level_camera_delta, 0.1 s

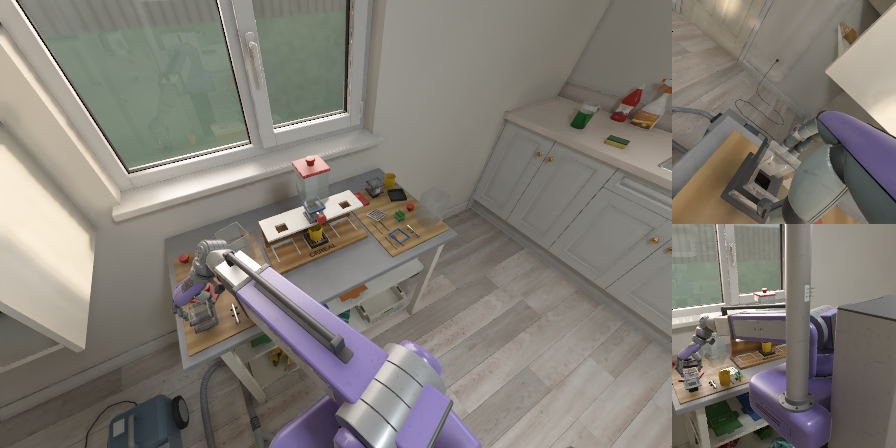R -422 772 396, 0 100 0, -88 0 -48, 56, tips 15 10 122, 23 81 123, 6 81 123, -9 31 79, -18 32 70. Base. Camera 874, 0 71 71, 100 0 0

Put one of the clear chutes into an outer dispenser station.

R500500500500500500483t501518498i500491500m500491498r500499496l501499496
